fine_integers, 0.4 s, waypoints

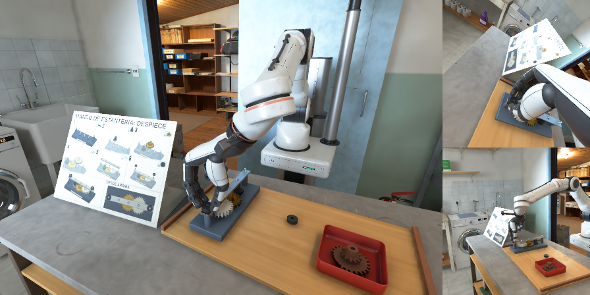R 719 -52 967, 1 0 -100, -14 -99 -1, 20, tips 21 46 176, 33 88 178, 9 87 177, -15 61 80, -31 59 72. Base. Camera 1104 210 1306, -80 -46 -38, -49 87 -2
71874,-5215,96747,-31287,2259,-204,1998,2078,4637,17641,3335,8796,17753,866,8735,17716,-1469,6052,7952,-3114,5929,7227,0,0,0

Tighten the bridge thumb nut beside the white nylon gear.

71897,-5243,96614,-29687,10143,99,327,2278,5737,17341,3235,8296,17653,857,8347,17643,-1420,6024,7938,-3016,5862,7231,13,9,1
